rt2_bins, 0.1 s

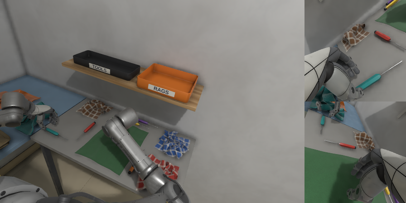R 586 -8 78, 0 -1 -100, 56 83 -1, 35, tips 14 25 134, 25 76 135, 6 77 135, -11 78 131. L 510 344 55, 0 0 -100, -100 4 0, 35, tips 14 -24 134, 25 -75 135, 6 -77 135, -11 -77 131. Base. Camera 62 -352 752, 78 25 -57, 38 -91 13

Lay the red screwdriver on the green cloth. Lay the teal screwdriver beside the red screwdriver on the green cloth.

0 131 142 126 129 129 140 168 128 128 128 128 128 128 128 128 128 128 128 128 128 129 127 128 128 128 168 128 128 128 128 128 128 128 128 128 128 128 128 128 128 128
